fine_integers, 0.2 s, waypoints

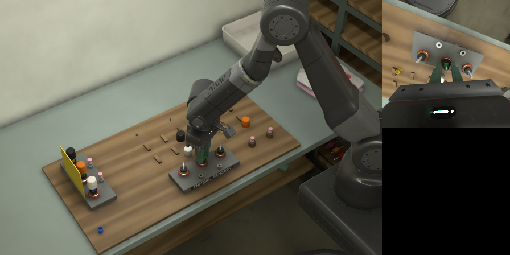R 409 279 852, 0 0 -100, -41 91 0, 23. Base. Camera -524 936 2091, 59 -39 -70, -55 -83 0
40940,27875,85169,6533,-30717,-47,2280,0,0,0

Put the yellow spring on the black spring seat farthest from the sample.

41112,27579,87401,4800,-31033,-39,2680,0,-21,0
